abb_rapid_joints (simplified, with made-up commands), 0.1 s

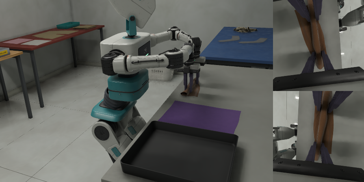R joints 94 -11 -93 81 -87 87 6, 370 138 21, 2 1 -100, 100 -8 2, 19. L joints 95 67 -94 123 91 -88 -39, 382 280 23, 3 -1 -100, -100 8 -3, 28. Torso joints 300. Base. Camera 638 -1414 661, -34 86 -38, 94 35 -4
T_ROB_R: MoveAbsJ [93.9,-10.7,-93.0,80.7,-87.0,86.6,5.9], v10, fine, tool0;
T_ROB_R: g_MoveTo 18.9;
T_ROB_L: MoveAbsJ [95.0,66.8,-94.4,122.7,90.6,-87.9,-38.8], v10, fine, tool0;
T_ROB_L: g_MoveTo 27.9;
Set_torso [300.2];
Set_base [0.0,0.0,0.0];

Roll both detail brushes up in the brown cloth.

T_ROB_R: MoveAbsJ [93.6,-11.1,-93.2,80.1,-86.7,86.9,5.7], v30, fine, tool0;
T_ROB_R: g_MoveTo 33.9;
T_ROB_L: MoveAbsJ [94.6,66.4,-94.7,122.3,90.4,-87.9,-38.7], v50, fine, tool0;
T_ROB_L: g_MoveTo 33.4;
Set_base [-0.1,-0.1,0.0];
